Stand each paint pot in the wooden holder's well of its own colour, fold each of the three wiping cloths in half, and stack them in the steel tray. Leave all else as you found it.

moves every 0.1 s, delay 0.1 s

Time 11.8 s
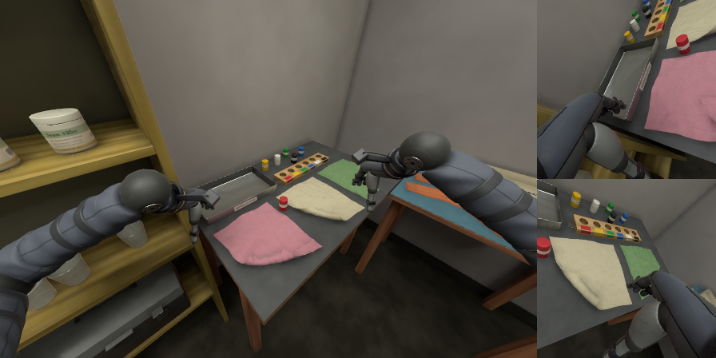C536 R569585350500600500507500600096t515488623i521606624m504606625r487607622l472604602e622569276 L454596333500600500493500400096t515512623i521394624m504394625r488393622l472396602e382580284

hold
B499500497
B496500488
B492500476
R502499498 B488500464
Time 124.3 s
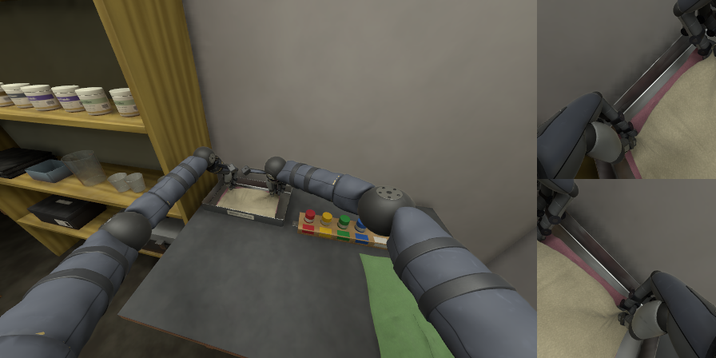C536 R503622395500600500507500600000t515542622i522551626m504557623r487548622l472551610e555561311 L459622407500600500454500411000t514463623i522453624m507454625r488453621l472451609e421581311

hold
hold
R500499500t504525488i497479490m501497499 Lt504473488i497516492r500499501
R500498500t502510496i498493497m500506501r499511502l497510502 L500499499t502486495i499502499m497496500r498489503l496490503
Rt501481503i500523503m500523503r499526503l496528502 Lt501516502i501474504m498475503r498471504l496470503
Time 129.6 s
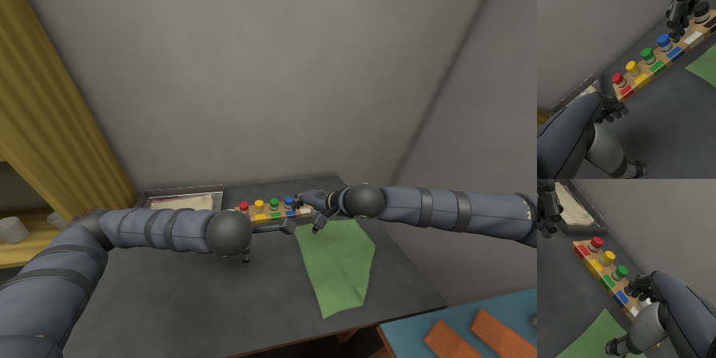C536 R528606346491598515448482583080t515499625i521594626m504594626r488595622l472595607e617547284 L484606321500600501516501401080t515501624i521406625m504405625r487405622l472404607e410576309

B494500449
R499500500 B495500460
L499500500 B497500473
L498500500 B499500487
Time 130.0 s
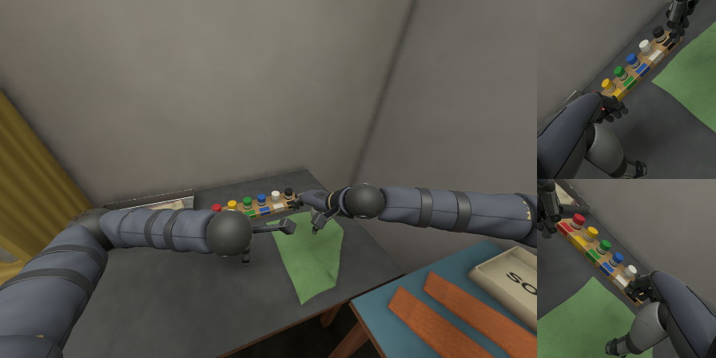C536 R528606346490598515448482583080t515499625i521594626m504594626r488595622l472595607e617547284 L483606321500600501516501401080t515501624i521406625m504405625r487405622l472404607e409576309

R498500501
L498500500
R499500500
hold
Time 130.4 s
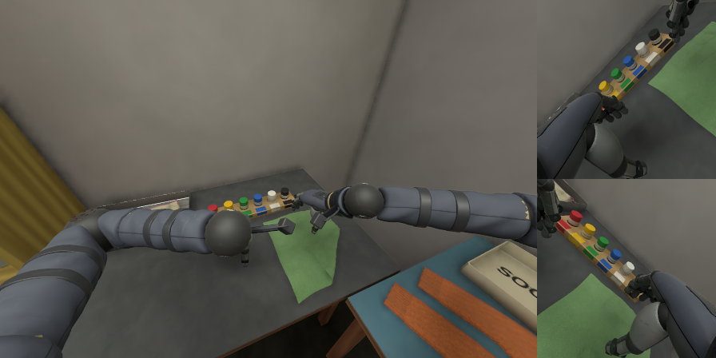C536 R527606346491598515448482583080t515499625i521594626m504594626r488595622l472595607e617547284 L483606321500600501516501401080t515501624i521406625m504405625r487405622l472404607e409576308

hold
hold
R498521500
R497542501
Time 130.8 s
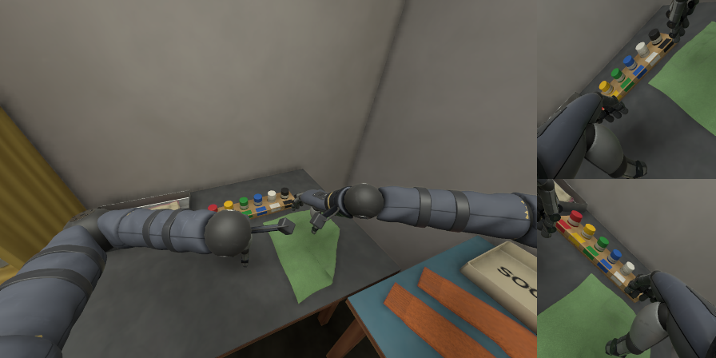C536 R527609346491598515448482583080t515499625i521594626m504594626r488595622l472595607e616549285 L483606321500600501516501401080t515501624i521406625m504405625r487405622l472404607e409576309

R498543501
R499533500
R499522499
R500514499
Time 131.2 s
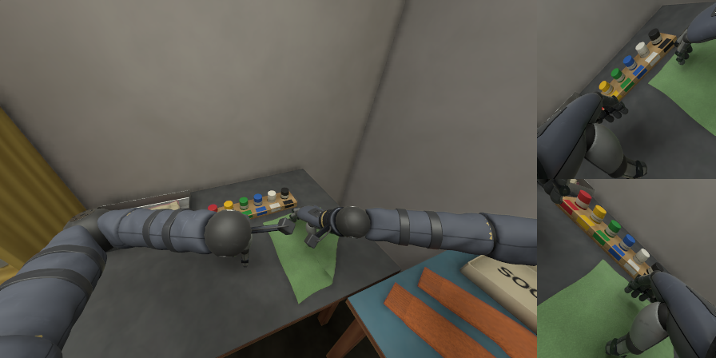C536 R526625346491598515448482583080t515499625i521594626m504594626r488595622l472595607e615559286 L483606321500600501516501401080t515501624i521406625m504405625r487405622l472404607e409576308

R508507497
R517502494
R525503490
R531503488t497497499
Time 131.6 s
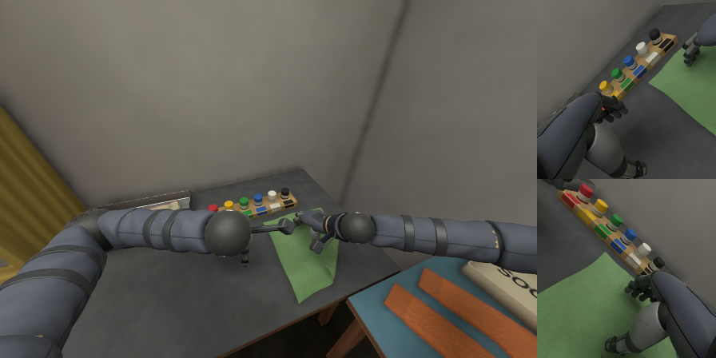C536 R531626344491598515448482583077t517502625i521594626m504594626r488595622l472595607e617560284 L483606321500600501516501401080t515501624i521406625m504405625r487405622l472404607e410576308

R534503488t497495499
R534503487t496494498e519494472
R533502487t496493498e519492471
R533502487t496493499
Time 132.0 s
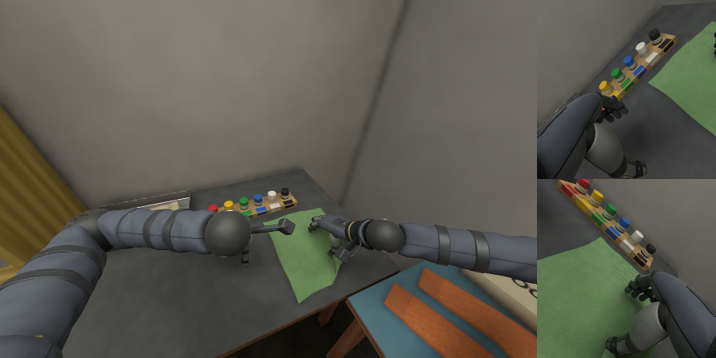C536 R546626338491598515448482583078t516501624i521594626m504594626r488595622l472595607e628557270 L483606321500600501516501401080t515501624i521406625m504405625r487405622l472404607e409576309

R533502487t496494499
R533502487t497494499
R534502487t497495499
R533502487
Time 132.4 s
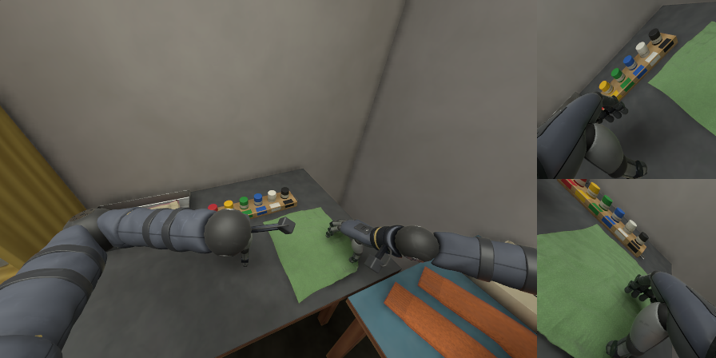C536 R561626333491598515448482583081t514499624i521594626m504594626r488595622l472595607e634555256 L483606321500600501516501401080t515501624i521406625m504405625r487405622l472404607e409575309

R533502488
R531501489 L503501501
R519491495 L520508507e517490509
R504481505498500499500 L537516514e531478517
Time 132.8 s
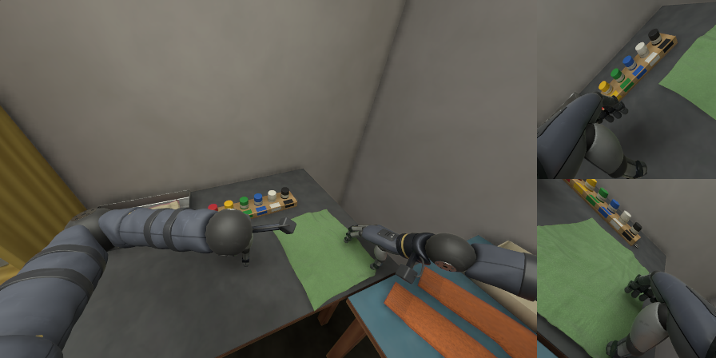C536 R572625329491598515448482584082t514497624i521594626m504594626r487595622l472595607e637554246 L485607322500600500516500401080t515501624i521406625m504405625r487405622l472404607e410576309

R487483523495500497500t501501501 L544518517e539475518
R474491540492499495500t502503501 L544519518e542478515
R467495547491499494500t502504501 L543519518500499499500e543488511
R468496543492500495500e466482561 L540518516e540502506
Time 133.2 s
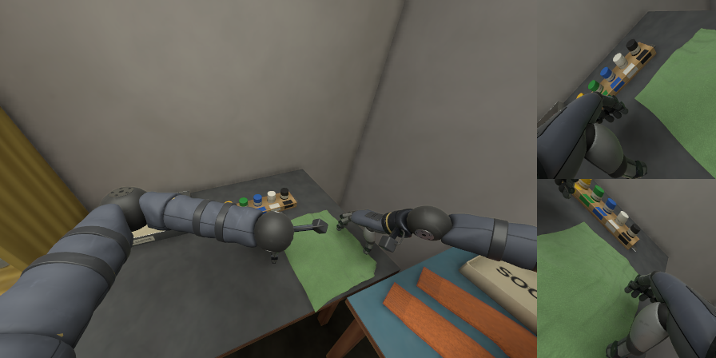C536 R564620341496600506446493584082t514497624i521594626m504594626r487595622l472595607e633549258 L504615329499600500516500401080t515501624i521406625m504405625r487405622l472404607e425567316

R480496525496500497500 L526510509e525506502
R494497507t501501500 L509502502501500500500e507501501
hold
hold
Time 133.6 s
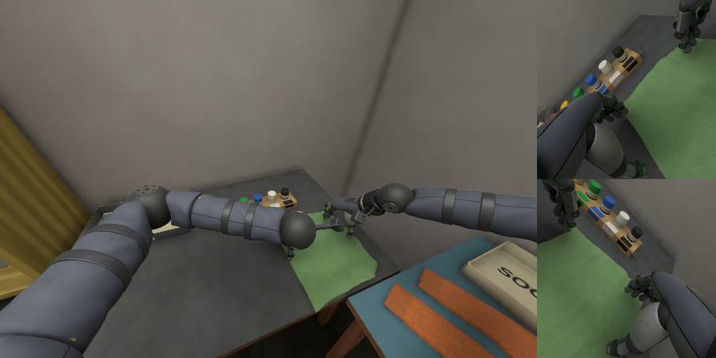C536 R558619350500600501446500584080t515500624i521594626m504594626r487595622l472595607e623544275 L513619333500600501517501401080t515501624i521406625m504405625r487405622l472404607e437566318

hold
hold
R499501500 L499501500
L499500500
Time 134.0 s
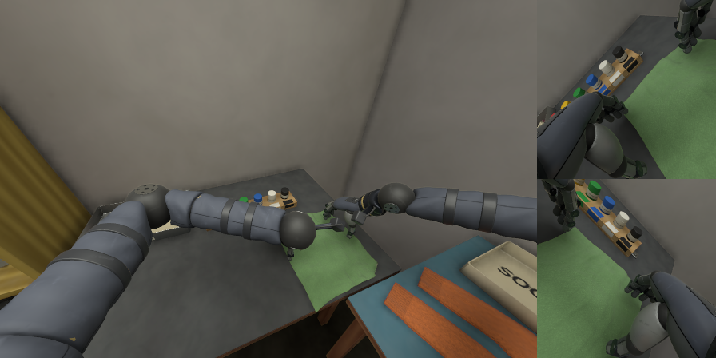C536 R558619350500600501446499584079t515500624i521594626m504594626r487595622l472595607e623544275 L513619333500600501517501401080t515501624i521406625m504405625r487405622l472404607e437566318

R499500500
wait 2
L500500500
R508503495500501500500 L508503495
R522508487500503500500 L523508486500499500500
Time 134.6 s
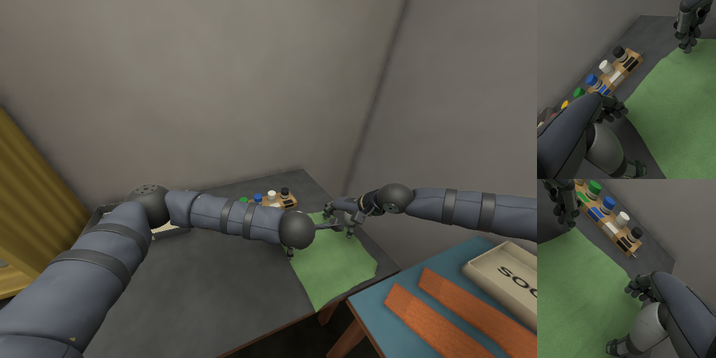C536 R557619350500600501446499584079t515500624i521594626m504594626r487595622l472595607e623544275 L512619333500600501517501401080t515501624i521406625m504405625r487405622l472404607e437566318

R524514485 L526514484
R514520491 L516520490
R504520498 L504520498
R499514501 L498515501
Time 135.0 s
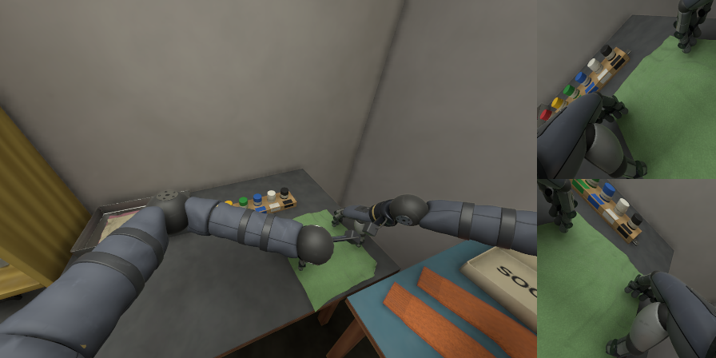C536 R565625345500600501448499586079t515500624i521594626m504594626r487595622l472595607e627547269 L520625328499600501517501402080t515501624i521406625m504405625r487405622l472404607e445571318

R498508501 L499508500
R500503499
hold
hold
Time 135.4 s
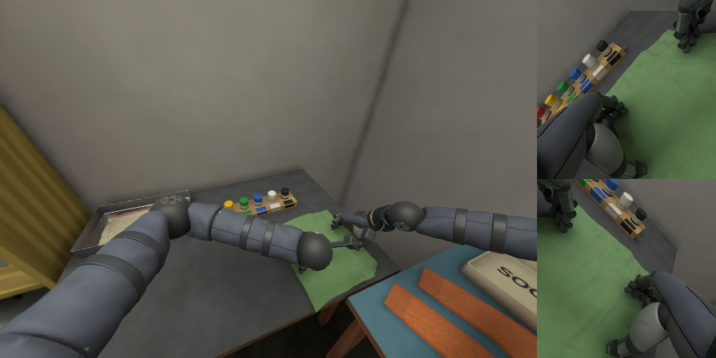C536 R565628346500600501449499586079t515500624i521594626m504594625r487595622l472595607e628549270 L521628328500600501518501402079t515500624i521406625m504405625r487405622l472404607e446574317

R500503500499500500500
Rt501499500m501501500 Lt501501501
hold
Rt500505500i500496500m500495500r500496500l500498501 Lt501494500i500505500m500505500r500505500l500504502
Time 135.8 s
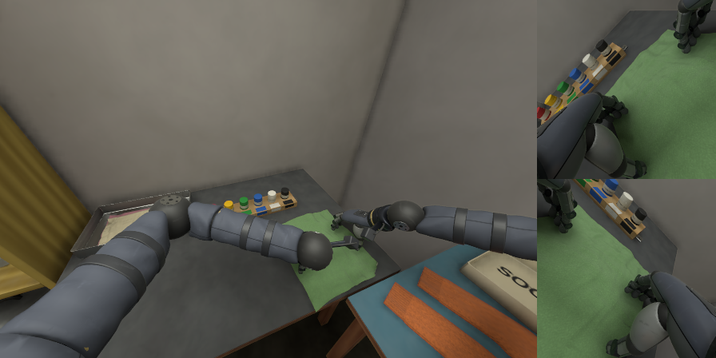C536 R565628346500600501449499586079t515500624i521594626m504594625r487595622l472595607e627549270 L521628328500600501518501402079t514500625i521406625m504405625r487405622l472404607e446573317

Lt501497500
Ri500496500r500496500l500497501 Li500505500m500505500
Rt500506500i500496500m500495500r500495500l500496501 Lt500495500i500505500m500505500r500505500l500504501
Ri500496500m500495500 Li500505500m500505500r500505500l500507501
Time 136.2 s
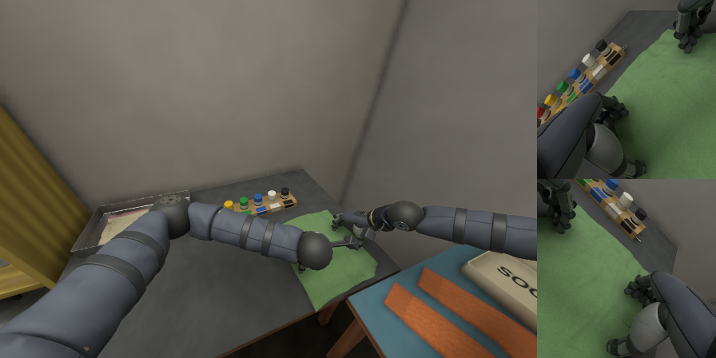C536 R565628346500600501449499586075t515501624i521590626m504593625r488591622l472592608e628549270 L521628328500600500517500402074t515499624i521411625m504409625r488410622l472408608e446573317

Rt500506500i500495500m500499500r500495500l500492501 Li500505500m500505500r500505500l500507501
Rt501507500i500495500r500495500l500493501 Lt501494500i500505500m500505500r500505500l500506500
Ri500495500r500495500l500494500 Lt501493500i500505500m500505500r500505500l500505500
Rt501507500i500495500r500495500l500495500 Li500505500m500505500r500505500l500504500
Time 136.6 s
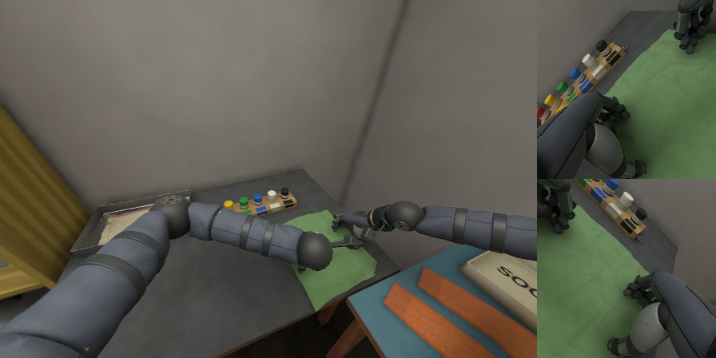C536 R565628346500600501449499586070t514504624i521586625m504591625r488584622l472584609e627549270 L521628328500600501517501402069t514499624i521417625m504412625r488417622l472417609e446574317

Rt500507500i500495500r500495500l500495500 Lt500492500i500505500m500505500r500505500l500505500
Ri500495500r500495500l500495500 Li500505500m500505500r500505500l500505500
Rt500507500i500495500r500495500l500495500 Lt500492500i500505500m500505500r500505500l500505500
Ri500495500r500495500l500495500 Lt501492501i500505500m500505500r500505500l500505500
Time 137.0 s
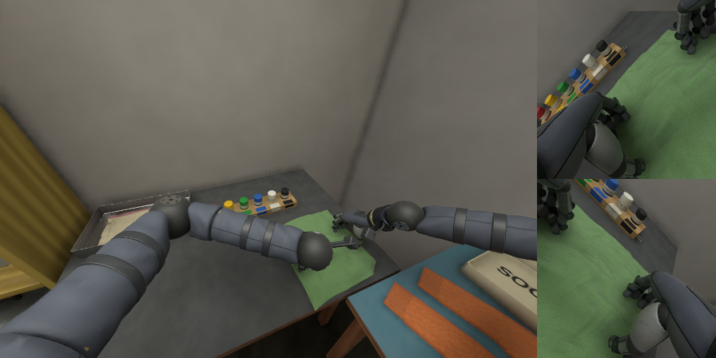C536 R565628346500600501449499586066t515507624i521584625m504591625r488579622l472578609e627549270 L521628328500600501517501402063t514496624i521420625m504416625r488422622l472422609e446573317

Rt500507501r500495500l500495500 Lt501492501i500505500m500505500r500505500l500505500
Ri500495500r500495500l500495500 Lt501497501i500505500m500505500r500505500l500505500
Ri500495500r500495500l500495500 Li500505500m500505500r500505500l500505500
Ri500495500r500495500l500495500 Li500505500m500505500r500505500l500505500
